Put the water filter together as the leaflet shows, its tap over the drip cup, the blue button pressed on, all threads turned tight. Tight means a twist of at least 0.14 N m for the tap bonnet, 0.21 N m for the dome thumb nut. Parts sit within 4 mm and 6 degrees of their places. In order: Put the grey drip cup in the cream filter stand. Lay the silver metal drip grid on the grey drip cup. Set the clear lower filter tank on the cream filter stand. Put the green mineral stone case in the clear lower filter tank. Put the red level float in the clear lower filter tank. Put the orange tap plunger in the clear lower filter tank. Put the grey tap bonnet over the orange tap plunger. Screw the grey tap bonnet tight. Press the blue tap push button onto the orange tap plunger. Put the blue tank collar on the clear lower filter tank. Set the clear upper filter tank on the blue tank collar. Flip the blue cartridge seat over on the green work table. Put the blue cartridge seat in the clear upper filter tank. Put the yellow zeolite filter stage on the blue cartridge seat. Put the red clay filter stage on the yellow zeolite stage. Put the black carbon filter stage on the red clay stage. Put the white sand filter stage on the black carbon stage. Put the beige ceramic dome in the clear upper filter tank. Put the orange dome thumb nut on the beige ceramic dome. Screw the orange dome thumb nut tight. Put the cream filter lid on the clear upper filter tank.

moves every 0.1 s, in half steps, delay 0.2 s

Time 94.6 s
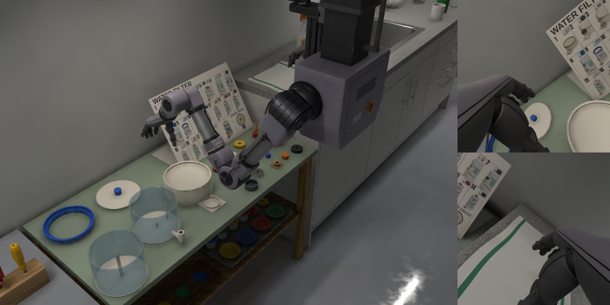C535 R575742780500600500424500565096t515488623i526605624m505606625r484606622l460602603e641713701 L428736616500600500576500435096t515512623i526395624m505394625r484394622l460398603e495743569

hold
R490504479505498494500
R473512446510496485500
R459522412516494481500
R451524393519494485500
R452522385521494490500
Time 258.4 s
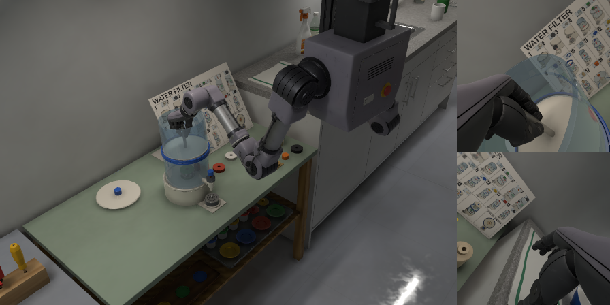C535 R580732719506595531430482569096t515488623i526605624m505606625r484606622l460602603e639734637 L446740630498600502570503429003t515464624i521446625m505446625r488457556l472460551e517732568

hold
L500500500t501489496i499508497m500504498
L500498500t500496499i500503499m500501499
Lt500501500i500499500m500499500
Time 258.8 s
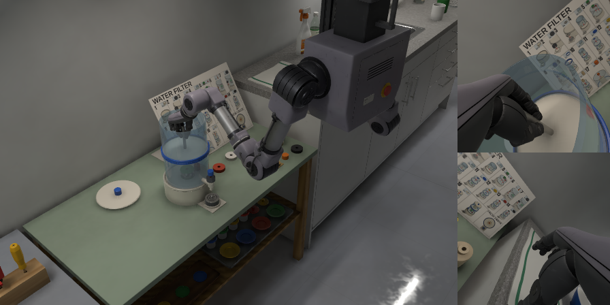C535 R580732719506595531430482569096t515488623i526605624m505606625r484606622l460602603e639734637 L446741630498600502570503429003t515464624i521446625m505446625r488457556l472460551e518732567

hold
L500494500t500501500i500499500m500499500
L500486500m500499500
L500462500t500503500i500497500m500497500
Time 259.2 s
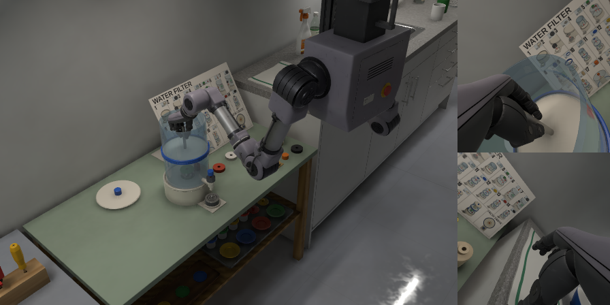C535 R580732719506595531430482569096t515488623i526605624m505606625r484606622l460602603e639734637 L446741630498600502570503429007t515466624i521444626m505444625r488457556l472460551e518732567

L500438500t500507500i501492500m500493500r500501503l500501502
L499418502t500508500i501490500m500491500r500502506l500501504
L498416499t500504500r500503507l500501504
L498424495499500502500r500501505l500501505
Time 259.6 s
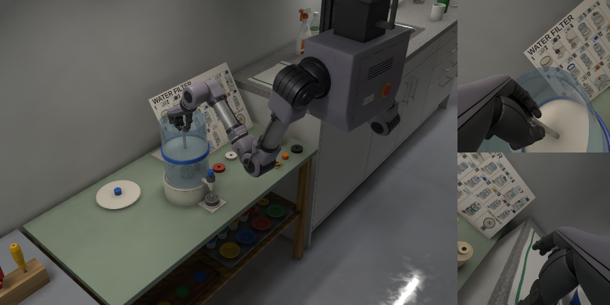C535 R580732719506595531430482569096t515488623i526605624m505606625r484606622l460602603e639734637 L446732630498600502570503429016t515471625i522439626m505439625r488458558l472461552e516731570

L496440487499500506500r500500504l500501504
L488440461498500517500l500501504
L478436436500500527500r500500502
L475438425499500533500
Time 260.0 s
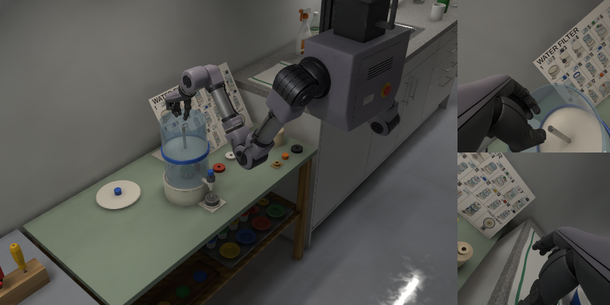C535 R580732719506595531430482569096t515488623i526605624m505606625r484606622l460602603e639734637 L445717629495600502570505429024t515473624i522433626m505434625r489460565l473462558e510727576

L478448431497500532500
L486460446498500530500
L491470460499500524500
L495484478499500515500
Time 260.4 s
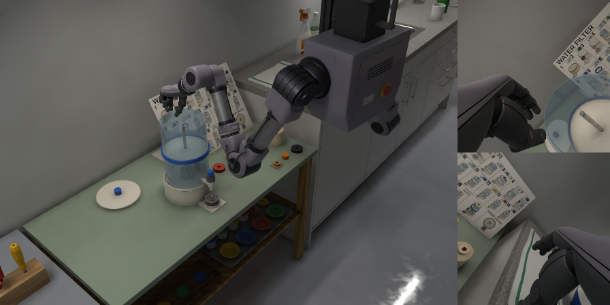C535 R580732719506595531430482569096t515488623i526605624m505606625r484606622l460602603e640734637 L440705614473596501567520429024t515473624i522433626m505434625r489460566l473462559e503727564

hold
hold
hold
hold
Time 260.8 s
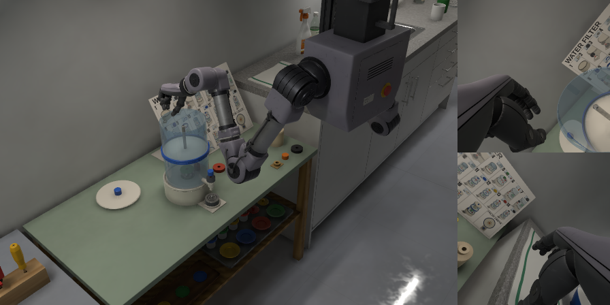C535 R580732719506595531430482569096t515488623i526605624m505606625r484606622l460602603e640734637 L438702610464593501565526428024t515473624i522433626m505434625r489460566l473462559e502728557

B500499504
B499497512
B497494521
B496491530
B495489538
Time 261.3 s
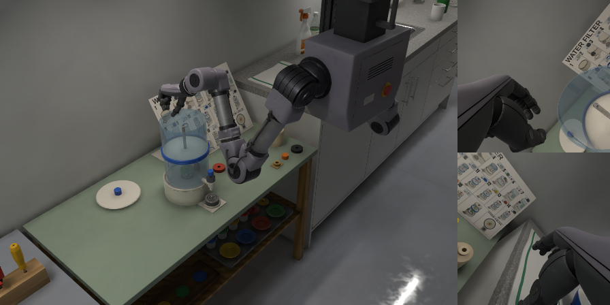C535 R578732719505595531429482568096t515488623i526605624m505606625r484606622l460602603e639734638 L438702608464593501566526429024t515473624i522433626m505434625r489460566l473462559e503728556

B494487547
B493485554
B492482561
B492480567
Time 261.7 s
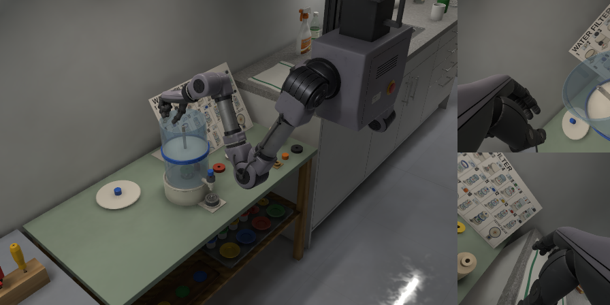C535 R568732719502595532422482560096t515488623i526605624m505606625r484606622l460602603e637734644 L440702594464593497573526436024t515473624i522433626m505434625r489460566l473462559e510728549

B491479572
B491477579
B490476582
B490476583
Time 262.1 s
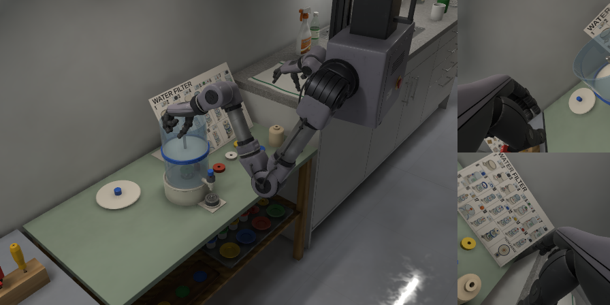C535 R550732716496595532412482544096t515488623i526605624m505606625r484606622l460602603e631734655 L448702570465593491583526451024t515473624i522433626m505434625r489460566l473462559e525728538

B490475586
L498500499500500500500 B490475588
B490475587
L500500500 B490475587
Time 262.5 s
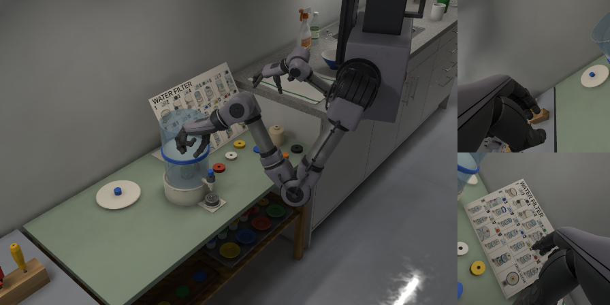C535 R528732706489595530404482522096t515488623i526605624m505606625r484606622l460602603e622734668 L464702540468593483592526472024t515473624i522433626m505434625r489460566l473462559e546728528

B490475584
B490476582
B491478577
B492479572
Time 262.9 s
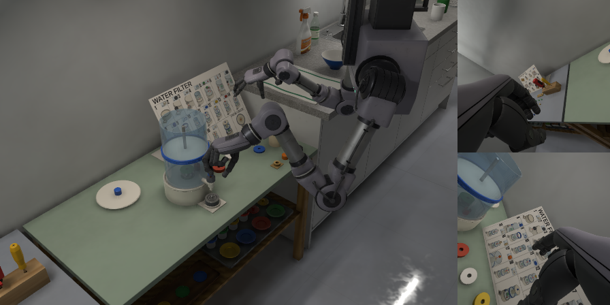C535 R509732692482595526402482498096t515488623i526605624m505606625r484606622l460602603e609734677 L487702515474593476596526496024t515473624i522433626m505434625r489460566l473462559e570728523

B492480568
B492482561
B493485554
B494487546
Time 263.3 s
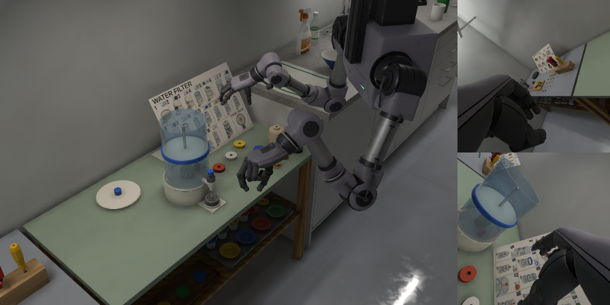C535 R495732677477595522404482477096t515488623i526605624m505606625r484606622l460602603e596734683 L511702499479593471595526516024t515473624i522433626m505434625r489460566l473462559e591728524

B495489539
B496491531
B497494522
B499497512
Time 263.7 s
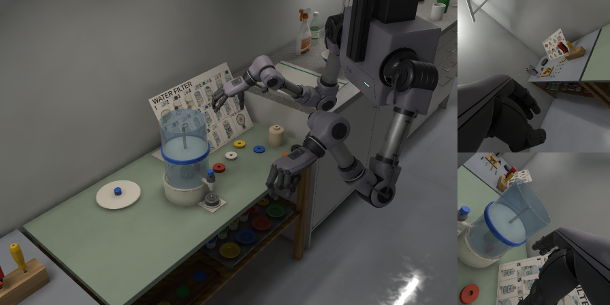C535 R488732665474595518408482464096t515488623i526605624m505606625r484606622l460602603e587734685 L529702491484593468592526529024t515473624i522433626m505434625r489460566l473462559e604728527

hold
hold
hold
hold
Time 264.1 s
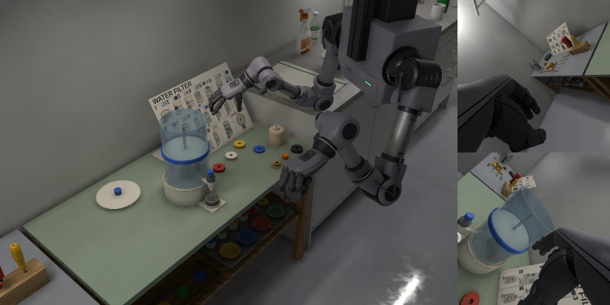C535 R487732661473595517410482460096t515488623i526605624m505606625r484606622l460602603e585734686 L535702489485593467591526533024t515473624i522433626m505434625r489460566l473462559e608728528

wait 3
Rr500495501
Rr502472499l503485506
Rr505441477l510454501
Rr504442451l513438477
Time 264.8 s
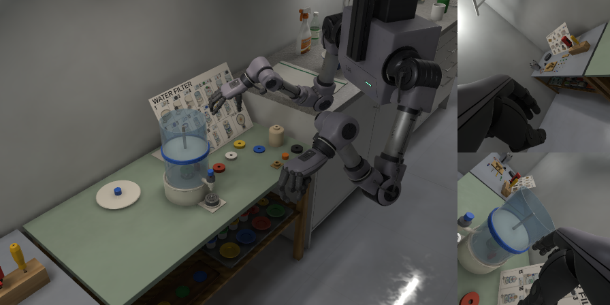C535 R487732661473595517410482460096t515488623i526605624m505606625r484605622l460602603e585734686 L534702489485593467591526533024t515473624i522433626m505434625r489460566l473462559e608728528

Rr502467452l509454453
Rr500492468
hold
Rr500500494l500500495
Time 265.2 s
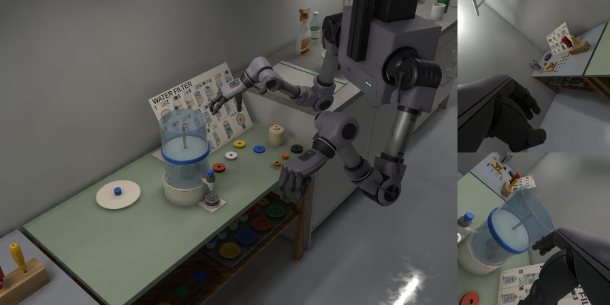C535 R487732661473595517410482460096t515488623i526605624m505606625r489540579l473538583e585734686 L534702489485593467591526533024t515473624i522433626m505434625r489460566l473462559e608728528

R502514505t500503501i500498501m500497500l500501496
R508546515500498496500t500506501i499494501m500494500r500500499
R517578529498496490500t500509501i499491501m500491500
R525600539498496486500i500495500m500490500
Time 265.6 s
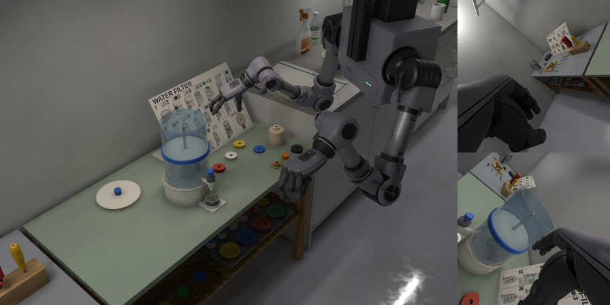C535 R487733661473595517410482460096t515488623i526605625m505606625r489540566l473537562e585734687 L534702489485593467591526533024t515473624i522433626m505434625r489460566l473462559e608728528

R531606546496496485500t500505500i500496500m500495500
R538608550496498487500i500499500m500499500
R544606555496500487500t500517501i499491501m500493500r500500498l500500499
R549602558496500487500t500502500i500498500m500498500r500499500l500499500
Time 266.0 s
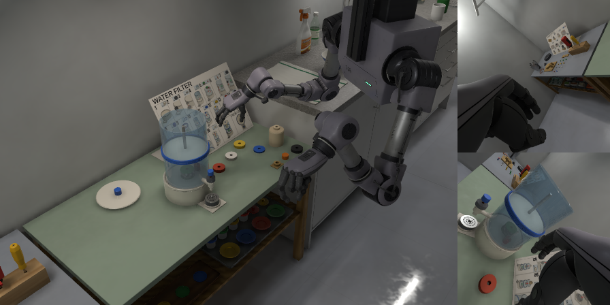C535 R491752668481597515410489458084t515497624i525597625m505595625r489540566l473538560e594728702 L534702489485593467591526533024t515473624i522433626m505434625r489460566l473462559e608728528

R552596562495502488500t500507500i500497500m500496500r500500499l500500499
R556588563494504490500t500493499i500502499m500502500r500500501l500500501
R560586568492506489500
R565580572489506490500
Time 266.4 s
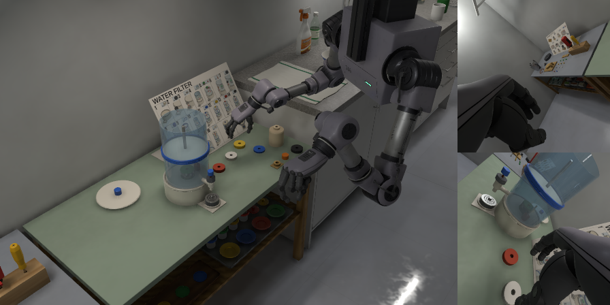C535 R501773680490599512409496459072t515505625i525592626m505592625r489540566l473537559e603719716 L534702489485593467591526533024t515473624i522433626m505434625r489460566l473462559e608728528

R565574575489508490500
R559564570490508493500
R548556557491508496500
R532548538492506498500
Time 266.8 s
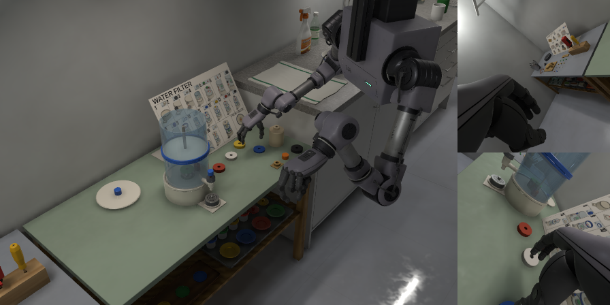C535 R515790694498600505407500463078t515500624i525593625m505593625r489540566l473538560e609710726 L534702489485593467591526533024t515473624i522433626m505434625r489460566l473462559e608728528

R519536521496504500500
R507520508
hold
hold
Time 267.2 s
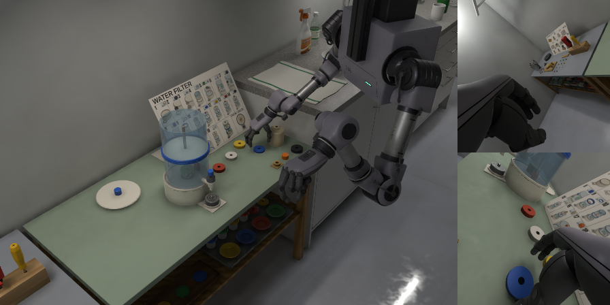C535 R523800703500600500406500467078t515500624i525593625m505593625r489540566l473538560e612707727 L534702489485593467591526533024t515473624i522433626m505434625r489460566l473462559e608728528

hold
R499516497t500504500i500496500m500497500
R498532499t500508500i499493500m500494500
R499536497t500511500i499490500m500491500
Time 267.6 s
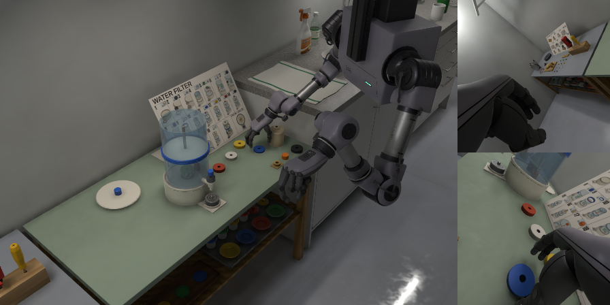C535 R523800703500600500406500467078t515500624i525593625m505593625r489540566l473538560e612708726 L534702489485593467591526533024t515473624i522433626m505434625r489460566l473462559e608728528

R500528500t500511500i499490500m500489500
R502516501t500505500i499495500m500495500
R499506502t500504500i500496500m500495500
Rt500507500i500496500m500496499l500500499
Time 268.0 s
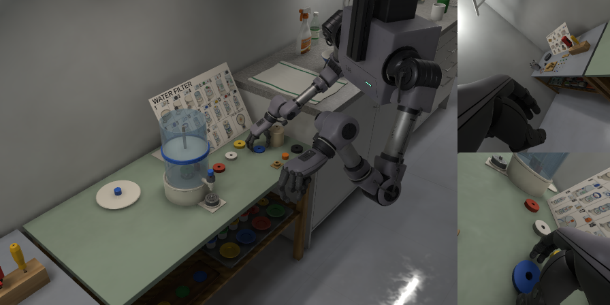C535 R523807703500600500405500467058t515511624i524583625m505584625r489540566l473538560e611713722 L534702489485593467591526533024t515473624i522433626m505434625r489460566l473462559e608728528

Rt501525496i499487499m500488497r500500497l500500498
Rt503540488i498480496m500481494l500500497
Rt503535490i499481497m500483496r500500497
Rt503529493i499483497m500485497r500500497l500500498
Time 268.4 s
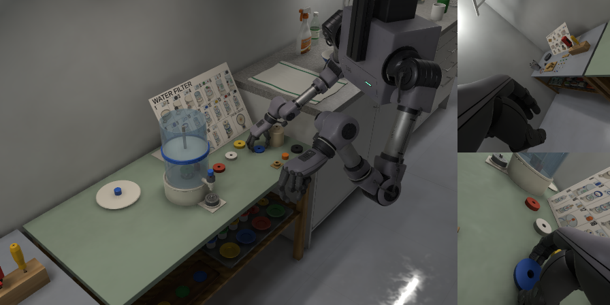C535 R522807703500600500406500467049t515515624i523579625m505579625r489540566l473538559e611713721 L534702489485593467591526533024t515473624i522433626m505434625r489460566l473462559e608728528

Rt503520496i499487498m500489498r500500497l500500498
R499496497r500500497l500500498
R490470493501500498500t504531492i499481497m500484496r500500497l500500498
R479440485499502497500t504534491m500483496l500500498
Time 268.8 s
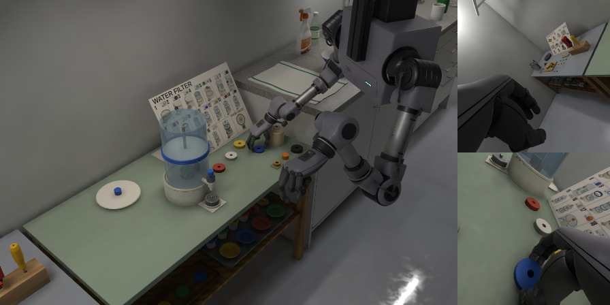C535 R522807703500600500406500467048t514516624i523579625m505579625r489540561l473538556e611713721 L534702489485593467591526533024t515473624i522433626m505434625r489460566l473462559e608728528

R454418471500502496500t503535490i498479496m500482495r500501498l500501498
R435412456501502494500r500501498l500501498
R421406447501502494500
R421406447503502495500
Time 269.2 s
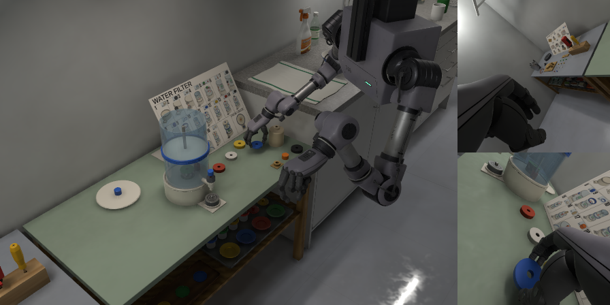C535 R518797700502600500405502468047t515516624i523578625m505578625r489540558l473538554e609709726 L534702490485593467591526533024t515473624i522433626m505434625r489460566l473462559e608728528

R424404446504500497500t502518493i499488497m500488497r500501499l500501499
R426406447504500500500t500508498i499492499m500491499
R441422457504498502500t497480509i501507504m500507505r500499510l500499507
R469458478t498483509i500504503m500507506
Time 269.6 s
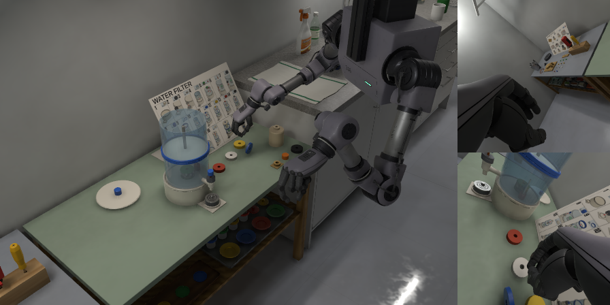C535 R502778689505600502405505469000t518549615i522559622m505559620r488541557l473539552e596710727 L534702489485593467591526533024t515473624i522433626m505434625r489460566l473462559e608728529

Rt499489507i500501502m500503504r500499508
R504502502t500501502i500496500
Rt500505500i500495500m500495500l500500501
Rt500506500i500495500m500495500
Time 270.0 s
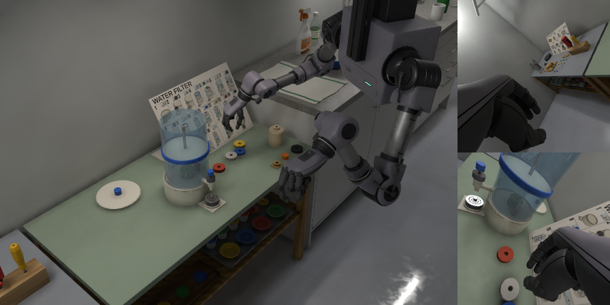C535 R494767684504600503405505469013t515534624i522562625m505562625r489540566l473538559e589713725 L534702489485593467591526533024t515473624i522433626m505434625r489460566l473462559e608728528

Rt500505500i500495500m500495500
Rt500503500m500497500
R503514508498514499500t500493500i500504500m500504500
R505538522494534499500t500488500i501509500m500509500
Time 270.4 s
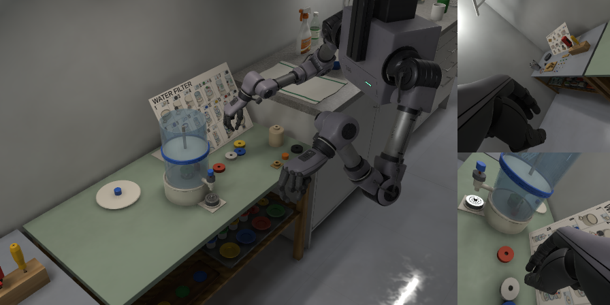C535 R494767684504600503405505469000t515541625i521556625m505556625r489540566l473538560e589713725 L534702489485593467591526533024t515473624i522433626m505434625r489460566l473462559e608728528

R513568538493552501500t500486500i501512500m500511500
R517592551496564503500t500487500i501512500m500511500
R519604552500564504500t500488500i501511500m500511500
R519608547504562506500t500488500i501511500m500511500
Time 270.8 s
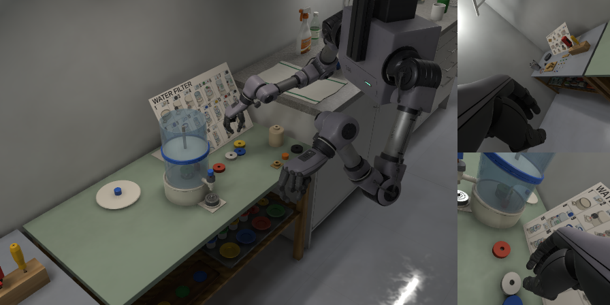C535 R495775688505600499401505489017t515531625i522563625m505563625r489540566l473538560e593716721 L534702489485593467591526533024t515473624i522433626m505434625r489460566l473462559e608728528

R514592534506546505500t500488500i501511500m500511500
R509570518504528504500t500489500i501511500m500511500
R504544511503514504500t500489500i501511500m500511500
Rt500489500i501511500m500511500
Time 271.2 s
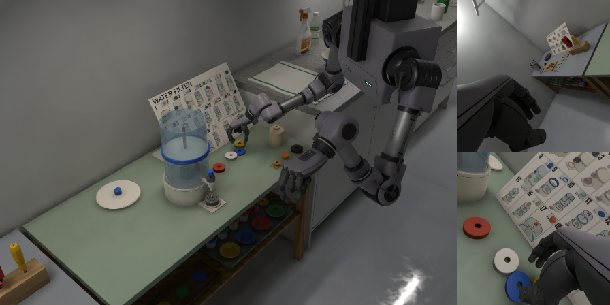C535 R499795697501600498404502530045t515517625i523577625m505577625r489540566l473538560e600726707 L534702489485593467591526533024t515473624i522433626m505434625r489460566l473462559e608728528

R502504501t500490500i501509500m500510500
Rm500506500
Rt500499500i500499500m500500499
R498510499t500505500i500495500m500494500
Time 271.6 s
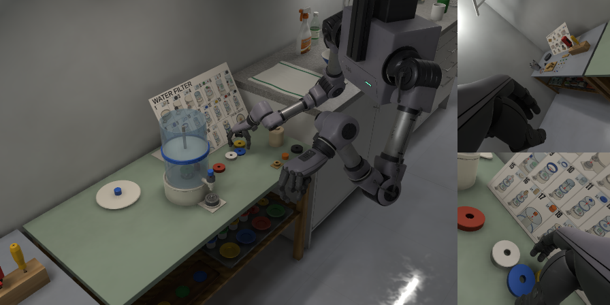C535 R499801699500600500407500535072t515503625i524591625m505591625r489540566l473538560e600728703 L534702489485593467591526533024t515473624i522433626m505434625r489460566l473462559e608728528

R498526499t500509500i499491500m500491500
R498534499t500510500i499490500m500489501
R500532500t500510500i500495500m500495500
R500520500t500502500i500495500m500495500
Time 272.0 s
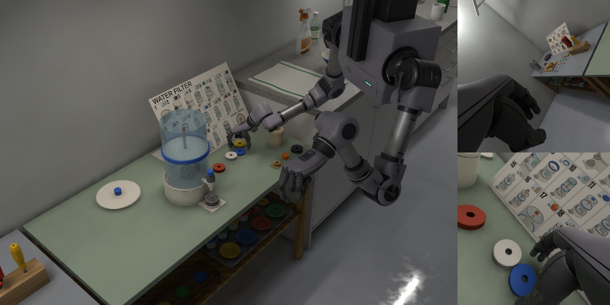C535 R499803699500600500406500535067t515505625i524587625m505587625r489540566l473538560e599728701 L534702489485593467591526533024t515473624i522433626m505434625r489460566l473462559e608728528

R500510500t500502500
Rt500499500i500499500m500499500
Rt501520497i499491499m500490498r500500498l500500498
Rt503538490i499482497m500482495r500500497
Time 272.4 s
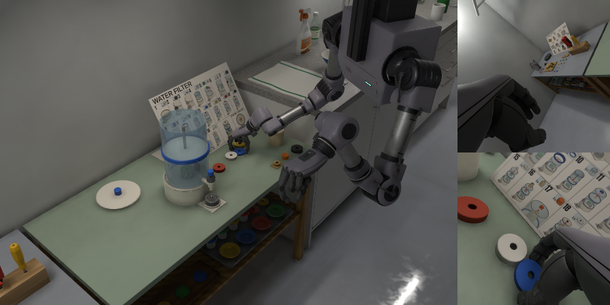C535 R499807698500600500406500535053t515512625i523580625m505580625r489540566l473538560e598730699 L534702489485593467591526533024t515473624i522433626m505434625r489460566l473462559e608728528

Rt504542487i498480496m500480494l500500497
Rt503533491i499485497m500485495r500500497
Rt502527494m500486497r500500497l500500498
Rt502518497i499490499m500490498l500500498
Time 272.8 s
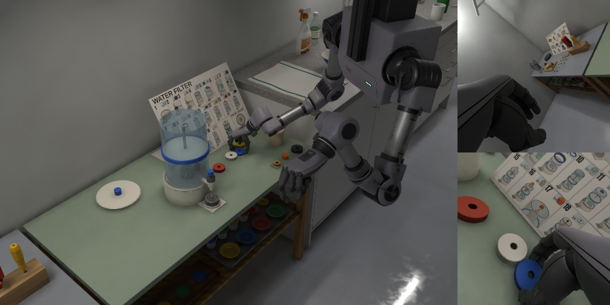C535 R499807698500600499406500535047t515516624i523578625m505578625r489540563l473538557e598730699 L534702489485593467591526533024t515473624i522433626m505434625r489460566l473462559e608728528

R500478500t503529493i499483497m500484496r500500497l500500498
R501440498503500499500t504538488i498479496m500480494l500500498
R493404487503502499500t504540488m500479494r500501497l500501498
R482386473504504497500t504541487i498477495m500478493l500501498
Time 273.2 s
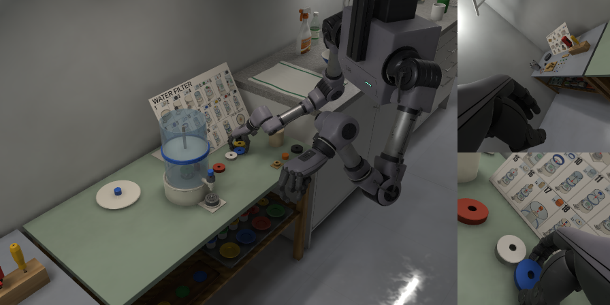C535 R499805698500600500407500535048t515515624i523578625m505578625r489540560l473538555e598729700 L534702489485593467591526533024t515473624i522433626m505434625r489460566l473462559e608728528

R474380458506504496500r500501498l500501498
R469382451506506496500
R466382447505506498500
R464384446507504499500t506542486r500501499l500501499
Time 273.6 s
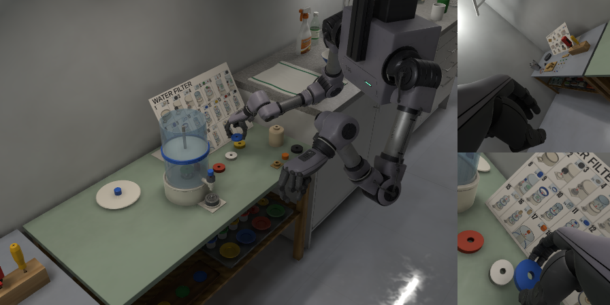C535 R496782693501600503407500538047t514515624i523577625m505577625r488541557l473539552e598727704 L534702489485593467591526533024t515473624i522433626m505434625r489460566l473462559e608728528

R462384446
R461386443504500500500
R460386442503498504500
R461390440503498504500
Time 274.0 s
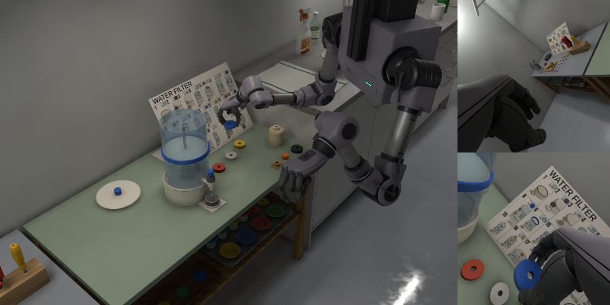C535 R488758682501600507408499540047t515515624i523577625m505577625r488542556l472540551e588732694 L534702489485593467591526533024t515473624i522433626m505434625r489460566l473462559e608728529

R461394440500496504500
R458392437499496506500
R454398435497496505500
R450402430496494504500
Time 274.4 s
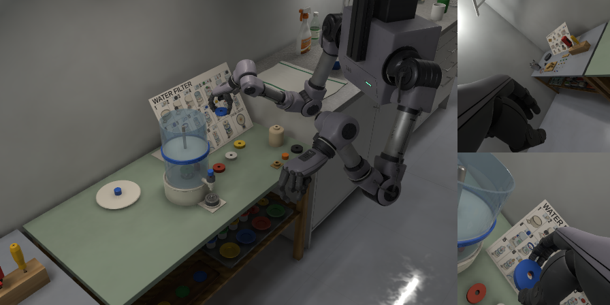C535 R480735670498600508408495538047t515515624i523577625m505577625r488542556l472540551e571734675 L534702489485593467591526533024t515473624i522433626m505434625r489460566l473462559e608728529

R440418423494488504500
R432438421495482502500
R424462415496472498500
R415484411496462494500
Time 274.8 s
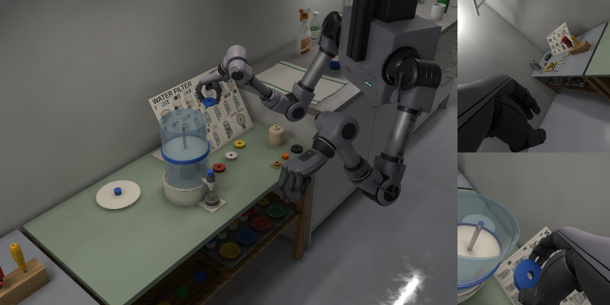C535 R468716655495600504406493533047t515515624i523577625m505577625r488542556l472540551e553727655 L534702489485593467591526533024t515473624i522433626m505434625r489460566l473462559e608728529

R418506413495458493500
R428522424493460492500
R449534441494468495500
R466538461495478497500
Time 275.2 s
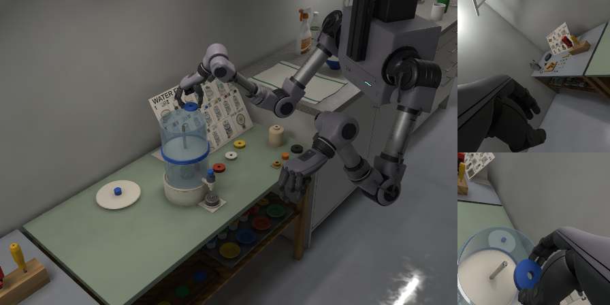C535 R452713637499600501400498507047t515515624i523577625m505577625r488542556l472540551e540716644 L534702489485593467591526533024t515473624i522433626m505434625r489460566l473462559e608728529

R485542481496488498500
R494548495
R500540500
hold
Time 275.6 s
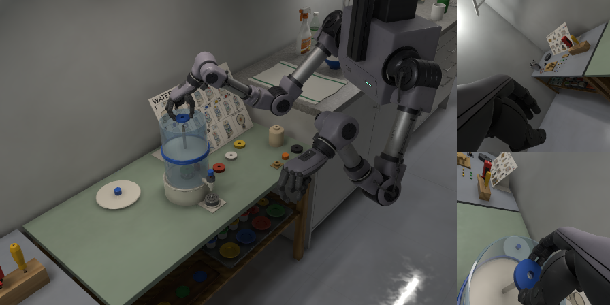C535 R446721629502600498400502493047t515515624i523577625m505577625r488542556l472540551e537713643 L534702489485593467591526533024t515473624i522433626m505434625r489460566l473462559e608728528

R500504500
hold
hold
R499504502498500499500
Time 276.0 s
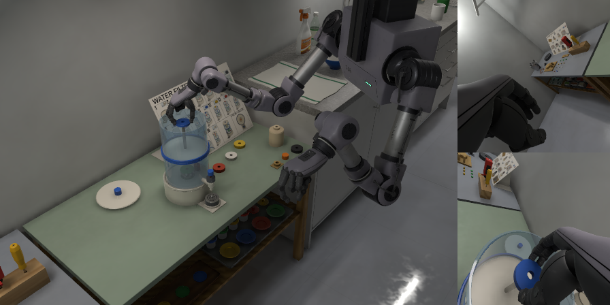C535 R446725629502600498400501493047t515515624i523577625m505577625r488542556l472540551e539715644 L534702489485593467591526533024t515473624i522433626m505434625r489460566l473462559e608728528

R499512502
R499516502
R500518500
R500530500
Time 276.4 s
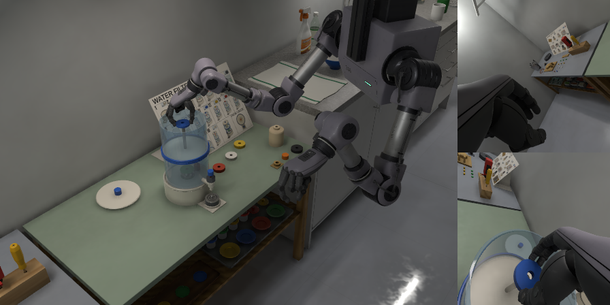C535 R445726630502600497400502493047t515515624i523577625m505577625r488542556l472540551e539715645 L534702489485593467591526533024t515473624i522433626m505434625r489460566l473462559e608728528

R500552500
R500574500
R500588500
R500582500499500502500
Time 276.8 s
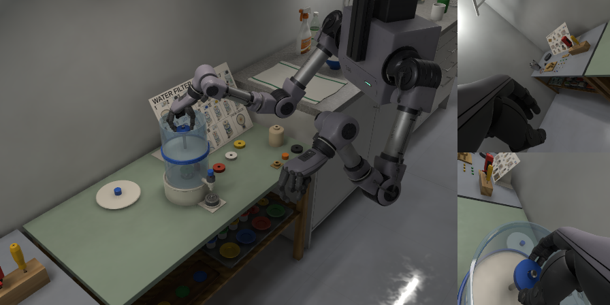C535 R445734629502600497400502493047t515515624i523577625m505577625r488542556l472540551e541717646 L534702489485593467591526533024t515473624i522433626m505434625r489460566l473462559e608728528

R502566501
R502540501
R500516500
hold
